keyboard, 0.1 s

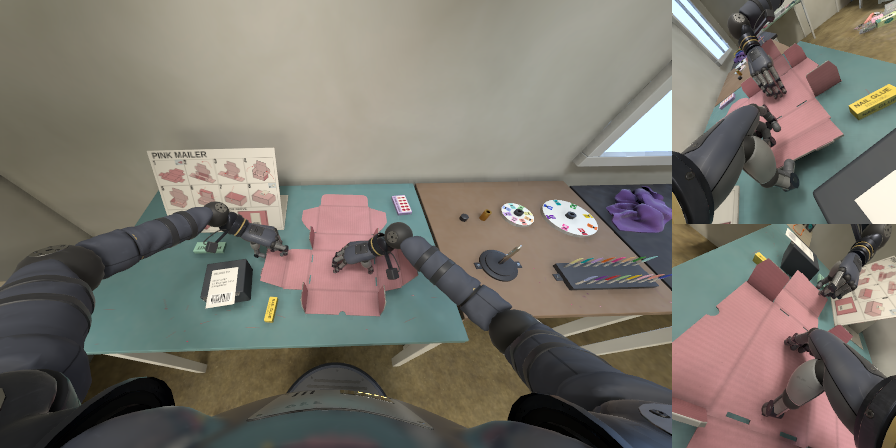R 57 683 342, -3 100 1, -100 -3 6, 96, tips 15 -11 122, 21 106 124, 4 105 126, -12 107 121, -27 103 103. L -204 653 375, 18 98 -11, -98 18 3, 31, tips 16 -14 108, 16 -78 107, 6 -44 74, -10 -40 66, -22 -39 60. Base. Head 2 52. Camera 1499, 0 79 62, 100 0 0

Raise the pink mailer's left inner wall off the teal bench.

R> x10 L> a6 x4
